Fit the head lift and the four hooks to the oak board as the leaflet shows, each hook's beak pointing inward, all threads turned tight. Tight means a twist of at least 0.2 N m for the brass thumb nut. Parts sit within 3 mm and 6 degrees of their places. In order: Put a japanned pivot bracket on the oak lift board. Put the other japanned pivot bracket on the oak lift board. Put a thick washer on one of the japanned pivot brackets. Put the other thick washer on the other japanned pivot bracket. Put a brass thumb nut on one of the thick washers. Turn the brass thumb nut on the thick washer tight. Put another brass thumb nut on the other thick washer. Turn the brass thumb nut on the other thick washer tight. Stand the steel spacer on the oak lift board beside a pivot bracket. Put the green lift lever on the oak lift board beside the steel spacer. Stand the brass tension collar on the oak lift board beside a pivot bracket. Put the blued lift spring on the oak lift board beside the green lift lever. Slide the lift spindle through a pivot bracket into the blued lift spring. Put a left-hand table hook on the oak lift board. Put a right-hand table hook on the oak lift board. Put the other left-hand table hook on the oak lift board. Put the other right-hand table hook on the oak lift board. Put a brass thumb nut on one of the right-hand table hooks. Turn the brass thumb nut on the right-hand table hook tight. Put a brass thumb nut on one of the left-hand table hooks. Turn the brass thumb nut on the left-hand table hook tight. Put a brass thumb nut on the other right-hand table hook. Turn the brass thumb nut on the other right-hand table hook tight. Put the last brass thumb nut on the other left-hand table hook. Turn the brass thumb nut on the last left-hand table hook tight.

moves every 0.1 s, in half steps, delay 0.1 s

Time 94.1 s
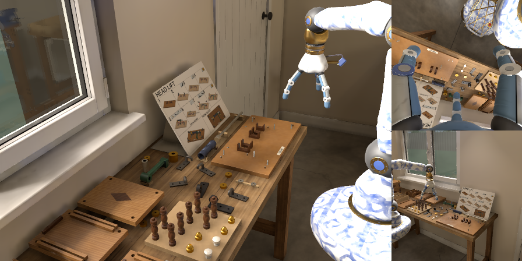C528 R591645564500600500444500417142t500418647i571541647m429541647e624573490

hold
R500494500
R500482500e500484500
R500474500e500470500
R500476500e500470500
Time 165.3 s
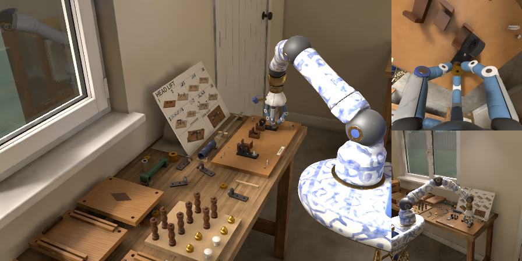C528 R579714650501600500538500592019t500483645i516509646m485509645e581610579

R500510500
R500508500
R500500500
hold
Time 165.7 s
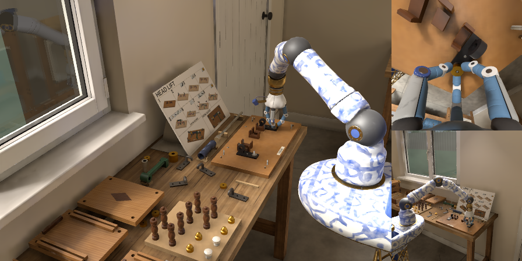C528 R579716650500600500538500592019t500483645i515509646m485509646e581611580

R500500500
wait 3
R498500501501550502500
R498500501500600503500
R498500501498616501500
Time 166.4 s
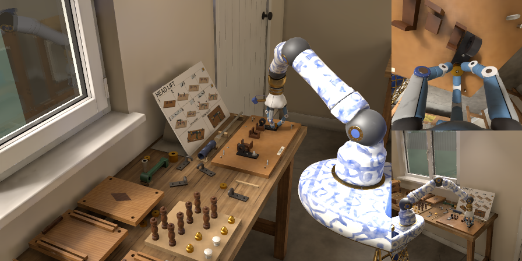C528 R579716650500600500561500579019t500483645i516509646m485509646e580611580

R500500503500616500500t501510495i486491492m513493493
R498500501500616500500
R498500501500616500500
R498500501500616500500
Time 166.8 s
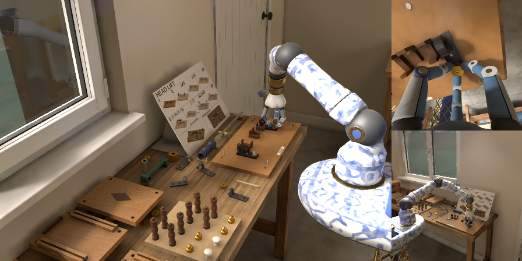C528 R579716650500600500599500514019t500483645i516508646m485510646e575615578

R500502500500616500500t501507497i489494495m509494496
R500502500500616500500t500502499i496498498m503498499e475524492
R500500500500608500500t500499500i500501500m499500500
R500500500500568500500t500499500i501501500
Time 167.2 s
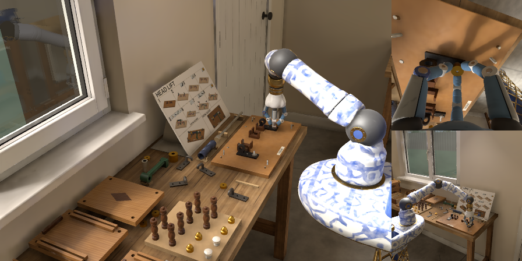C528 R579716650500600500573500432020t500482646i517508646m485510646e570619576

Rt500498500i501501500m498501500
hold
R499500498500500500500
Rm499500500
R500500500500492500500
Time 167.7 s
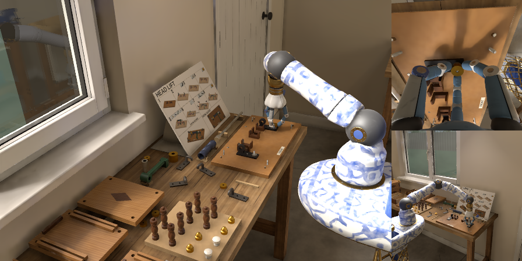C528 R579716650500600500550500413025t500480646i519510646m483511646e568621576

R503498500500450500500
R503494500500406500500
R503494500500388500500m499500500e518482506
R501496502500384500500t500499500i500501500m498500500
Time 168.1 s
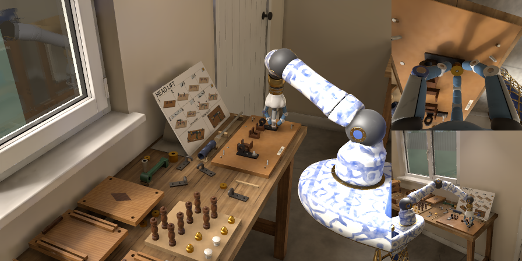C528 R579716650500600500570500429026t500480646i519510646m483511646e570618577

R500502500502384499500t500498500
R500502500502384499500t500498501i501501500
R499502498500384500500
R498502501500384500500t500501500i498499500m502499500
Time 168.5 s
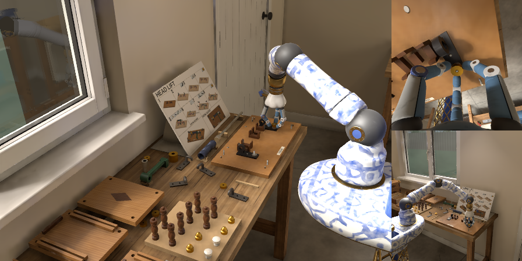C528 R579716650500600500598500521028t500478646i519511646m481511646e575615578

R501502502500384500500t500505500i496498500m503498500
R500500500500400500500m503498500
R500498500500482500500t500499500i499500500m501499500
R500498500500570500500t500503498i495497497m506497497
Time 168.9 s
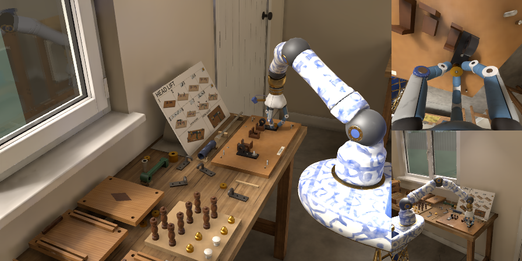C528 R579716650500600500550500587023t500481647i517510646m482510647e581611580

R500500500498610501500t500508496i490494495m510494495e468520490
R500500500498618501500t500511495i487493493m514491492
R500500500500616500500m512491493
R499500498500616500500t500509496i489494494
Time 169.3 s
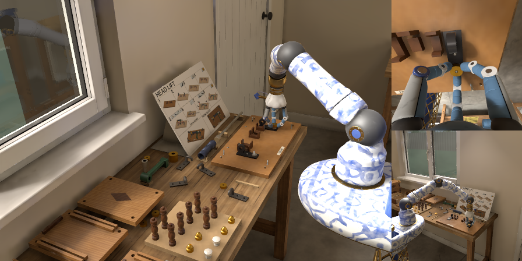C528 R579716650500600500594500535020t500482646i515508645m484511646e576615579

R499500498500616500500
R499500498500616500500t500507497i492495496m509493495
R499500498500616500500t500502499i497498499m503498499
R500498500498600501500t500499500i500501500m499500500
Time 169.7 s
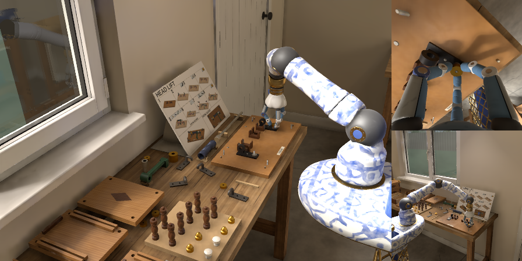C528 R579716650500600500586500449020t500482645i515509645m485511646e571618577

R500496500500518500500t500499500i500501500m498500500
R500494500502430499500t500499500i500501500m498500500
R500496500500390500500t500499500e517484504
R500498500500384500500i500499499
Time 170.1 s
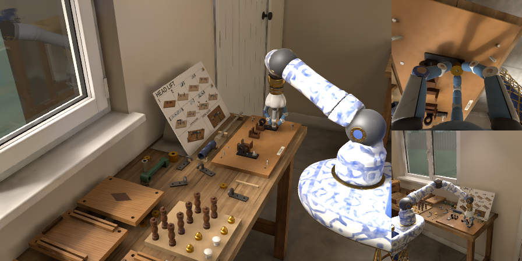C528 R579716650500600500571500429024t500480646i517510646m483511646e570618576

R498500501502384499500
R501500502502384499500
R500504500500382500500
R500504500500384500500t500501501i503501501m501498501
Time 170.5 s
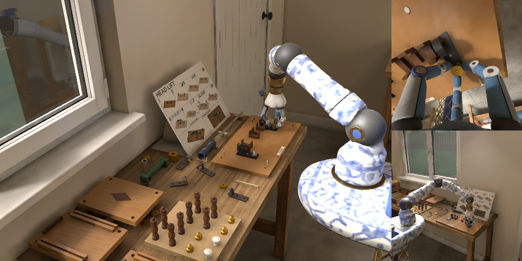C528 R579715650500600501598500520025t500480646i517510645m482512646e575615578

R500500500502384499500t500503501m503497501
R500498500500400500500t500501500i502501501m501498500
R500500500500482500500t500503498i495497498m505497497
R500500500500570500500t500507496i489493495m511494494
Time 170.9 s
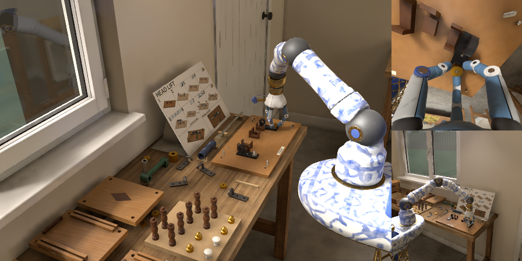C528 R579716650500600500550500587025t500481647i519511646m482510647e581611580

R499500498498610501500t500509495i487492494m512493493e468520490
R500500500498618501500t500509496m512491493
R500498500500616500500m511490493
R500498500500616500500i489494495
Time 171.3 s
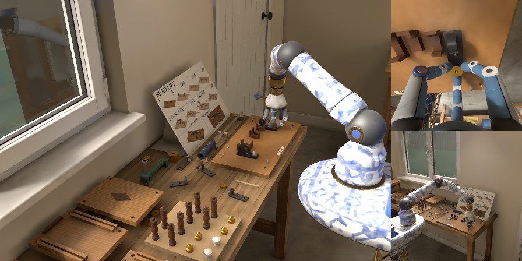C528 R579716650500600500594500535020t500482645i515509645m485510645e576615579

R497498500500616500500m510490494
R499498498500618500500t500507497i492496496m508492495
R500498500498616501500t500502499i497498499m503497499
R500498500498600501500t500499500i501500500m500501500
